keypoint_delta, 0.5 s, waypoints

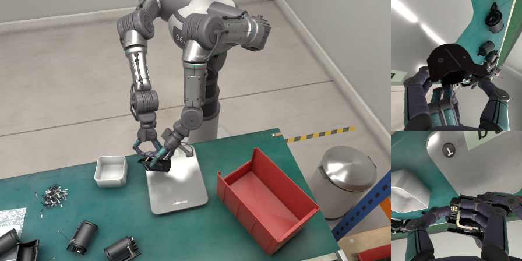R -141 768 504, -1 87 -49, 99 -5 -11, 11, tips 0 -13 84, 8 10 85, -8 8 84. L -109 755 477, -58 71 -40, -36 -66 -65, 51, tips 0 32 96, 8 -31 97, -8 -30 97. Camera 1613, 0 79 62, 100 0 0

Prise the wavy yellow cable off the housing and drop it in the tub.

R483502507546494486523490492t500506496i500495498m500496499 L500500500505510510494490490t500476495i500523496m500522496
